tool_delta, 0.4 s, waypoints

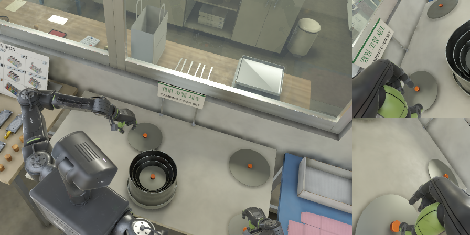R 449 1359 483, 0 100 0, -24 0 97, 23, tips 15 20 124, 15 74 126, 6 43 75, -10 40 66, -21 39 60. L -114 1190 843, 0 100 -1, -89 0 -45, 21, tips 15 -22 124, 15 -71 125, 6 -44 74, -10 -40 66, -21 -39 59. Base. Camera 1441, 7 78 62, 100 -9 0

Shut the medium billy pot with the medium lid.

R490483537500499504499t500500500i500500500m500500500r500500500l500500500 L500500499t500500500i500500500m500501499r500500500l500500500 B500500500
